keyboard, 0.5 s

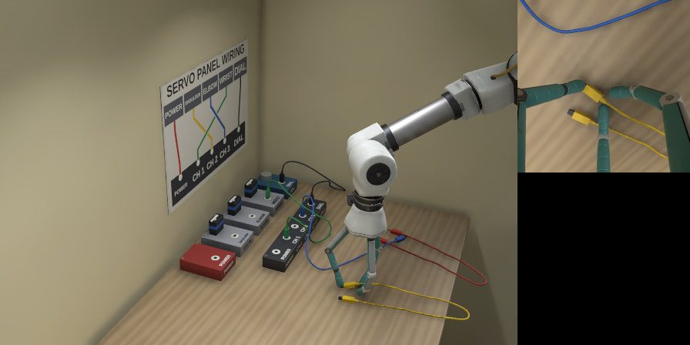R 222 816 1061, -2 100 0, 96 2 -29, 31, tips 0 -35 200, 13 7 199, -13 7 199. Base. Camera 1587, 0 46 89, 100 -1 0

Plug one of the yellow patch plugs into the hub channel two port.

> a1 x11 thumb 0 -3 0 index -8 -4 1 middle 9 -3 2
